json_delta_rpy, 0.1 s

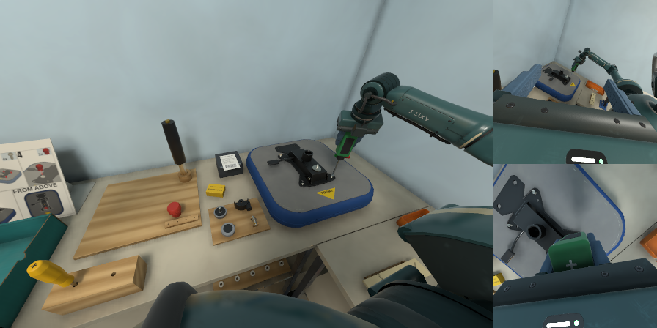R 458 -544 260, 26 -21 -94, -60 -80 1, 42. L 376 207 581, 25 -97 -7, -96 -25 15, 110. Base. Head -21 39. Camera 109 -30 570, 73 -27 -63, -35 -94 0

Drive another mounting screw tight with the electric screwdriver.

{"right": {"position": {"x": 0.1, "y": 0.1, "z": -1.3}, "rotation": {"roll": 0.2, "pitch": 0.0, "yaw": 0.0}, "grip": 0.31}}
